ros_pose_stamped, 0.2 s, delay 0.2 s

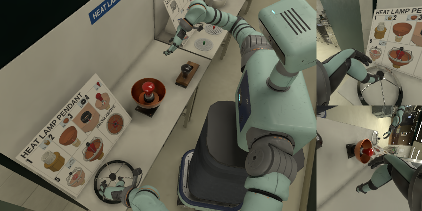R 395 -329 238, 62 -17 -77, 12 99 -12, 66, tips 12 0 105, 18 79 106, 4 79 106. L 517 298 124, 32 -60 -74, -88 -47 0, 41, tips 13 -12 105, 18 -66 106, 3 -66 105. Base. Camera 320 475 935, 8 -55 -83, -99 -16 0
right_pose: {position: {x: 0.3946, y: -0.3286, z: 0.2380}, orientation: {x: 0.037, y: 0.940, z: -0.077, w: 0.331}}
right_gripper: {position: 0.0663}
right_thumb: {thumb_x: 0.0125, thumb_y: -0.0001, thumb_z: 0.1045}
right_index: {index_x: 0.0177, index_y: 0.0789, index_z: 0.1056}
right_middle: {middle_x: 0.0038, middle_y: 0.0789, middle_z: 0.1056}
left_pose: {position: {x: 0.5167, y: 0.2980, z: 0.1238}, orientation: {x: 0.799, y: -0.480, z: 0.312, w: 0.186}}
left_gripper: {position: 0.0414}
left_thumb: {thumb_x: 0.0128, thumb_y: -0.0123, thumb_z: 0.1047}
left_index: {index_x: 0.0177, index_y: -0.0663, index_z: 0.1056}
left_middle: {middle_x: 0.0035, middle_y: -0.0664, middle_z: 0.1051}
base: {forward: 0.0000, left: 0.0000, turn_left: 0.000}

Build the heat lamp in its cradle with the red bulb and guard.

right_pose: {position: {x: 0.3947, y: -0.3286, z: 0.2381}, orientation: {x: 0.037, y: 0.940, z: -0.077, w: 0.331}}
right_gripper: {position: 0.0668}
right_thumb: {thumb_x: 0.0122, thumb_y: -0.0005, thumb_z: 0.1045}
right_index: {index_x: 0.0175, index_y: 0.0792, index_z: 0.1057}
left_pose: {position: {x: 0.5228, y: 0.2858, z: 0.1053}, orientation: {x: 0.801, y: -0.477, z: 0.312, w: 0.185}}
left_gripper: {position: 0.0363}
left_thumb: {thumb_x: 0.0128, thumb_y: -0.0145, thumb_z: 0.1047}
left_index: {index_x: 0.0177, index_y: -0.0633, index_z: 0.1056}
left_middle: {middle_x: 0.0035, middle_y: -0.0654, middle_z: 0.1051}
